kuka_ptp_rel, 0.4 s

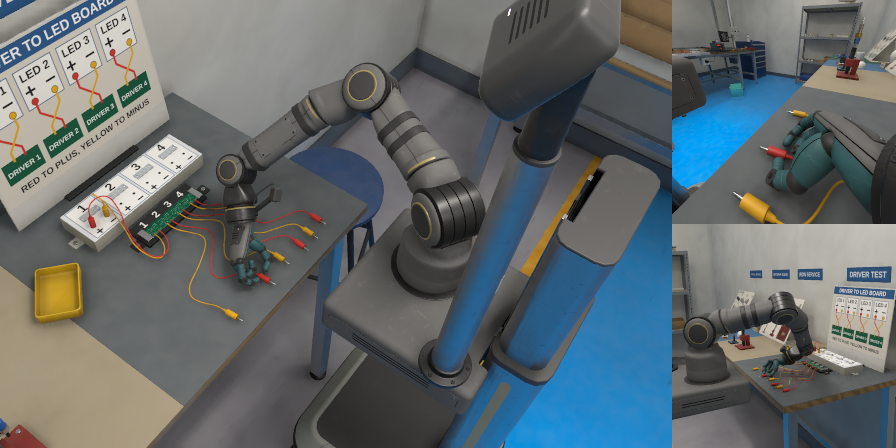R joints 30 71 50 95 -7 65 -66, 330 162 6, -67 -5 -74, -8 100 1, 11, tips 14 23 90, 15 56 91, 6 37 62. Torso joints 540. Base. Camera -154 730 1117, 32 -54 -78, -81 -58 7

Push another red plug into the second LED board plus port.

PTP_REL {A1 -0.22, A2 0.53, A3 -0.35, A4 -0.31, A5 -0.18, A6 -0.23, A7 -0.25}
GRIP(11.3)
